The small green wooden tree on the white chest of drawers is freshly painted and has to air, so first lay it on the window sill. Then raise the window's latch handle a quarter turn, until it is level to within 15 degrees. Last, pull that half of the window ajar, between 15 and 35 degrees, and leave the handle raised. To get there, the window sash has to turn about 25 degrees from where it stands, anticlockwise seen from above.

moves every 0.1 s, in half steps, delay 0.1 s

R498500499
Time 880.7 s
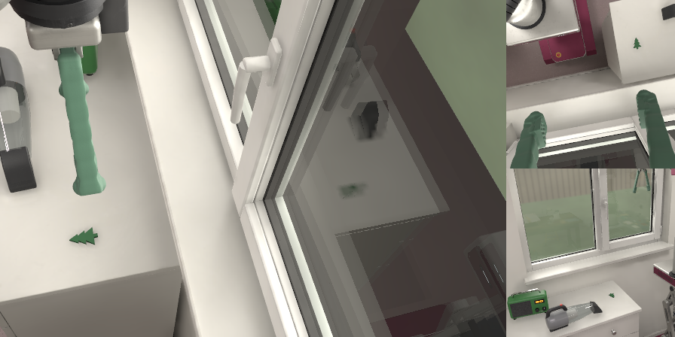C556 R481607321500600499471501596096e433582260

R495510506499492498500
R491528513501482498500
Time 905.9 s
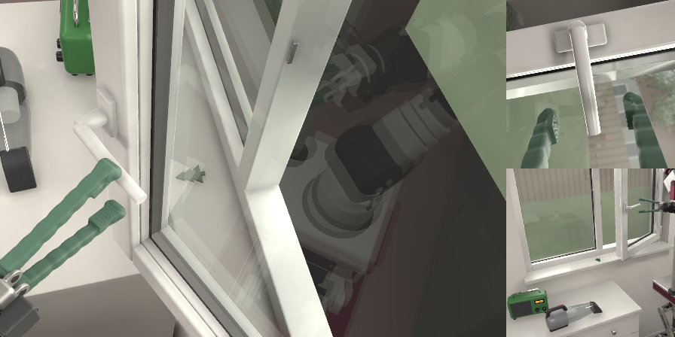C556 R487631323560500580497400502069e393639198

R471494465
R475492470
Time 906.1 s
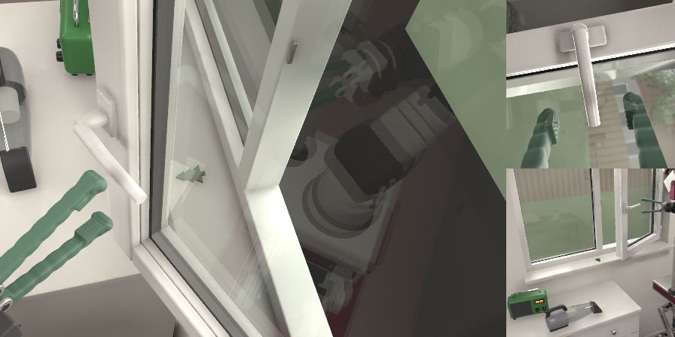C556 R484631319560501580497400503069e384643199

R481494477e535492484
R486494481e544486481
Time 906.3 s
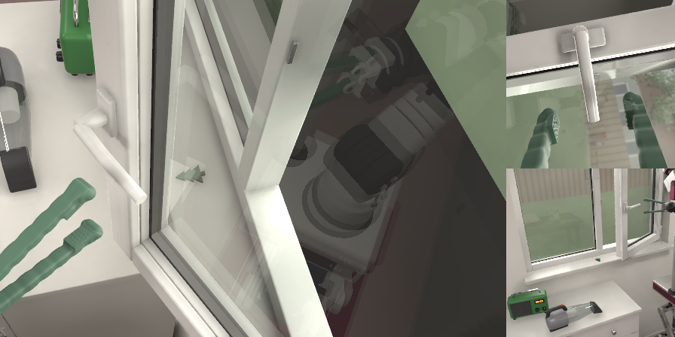C556 R482631316560501580498400503069e378646200

R490494488e546478486
Re544472495
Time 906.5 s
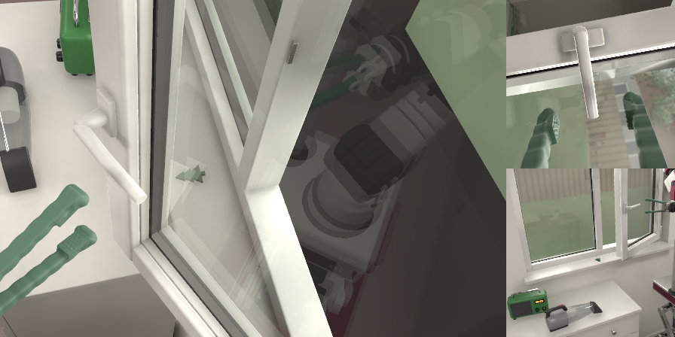C556 R481631315560501580498400503069e378648198

hold
hold
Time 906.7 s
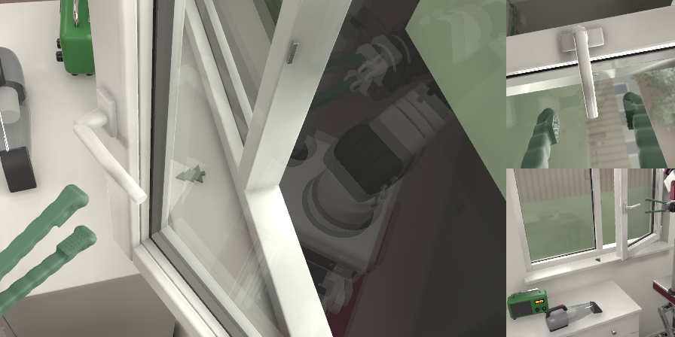C556 R481631315560501580498400503069e377648199

hold
hold
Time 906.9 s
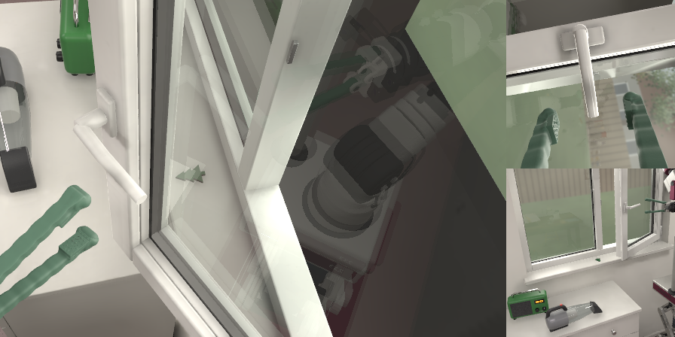C556 R481631315560501580498400503069e377648199

hold
hold
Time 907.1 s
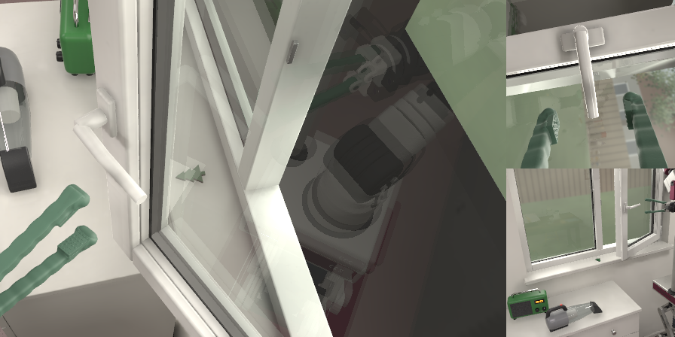C556 R481631315560501580498400503069e377648199

hold
hold
